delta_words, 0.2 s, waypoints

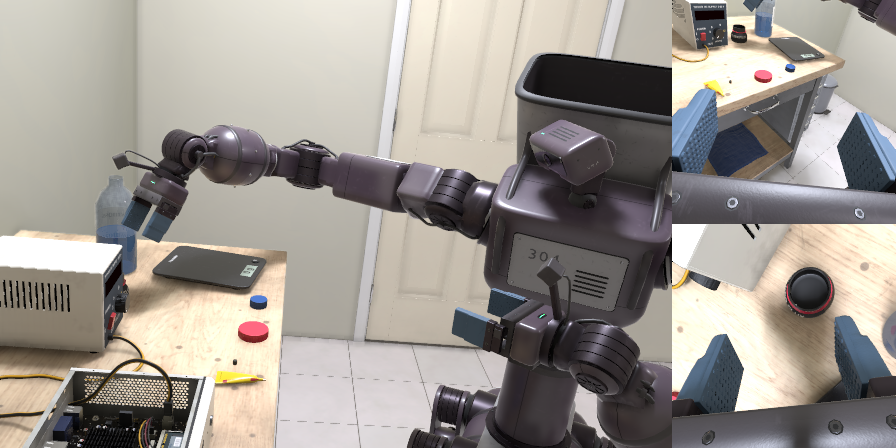R -327 462 1165, -36 84 -41, -69 5 72, 72. L 249 403 816, -76 4 65, 65 2 76, 94. Camera 1516, 4 34 94, 99 -10 0

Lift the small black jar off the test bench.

R left 39 down 33 near 12 tipaway 3 cw 3 tipright 1 L left 7 down 17 away 1 tipaway 2 ccw 1 tipleft 1
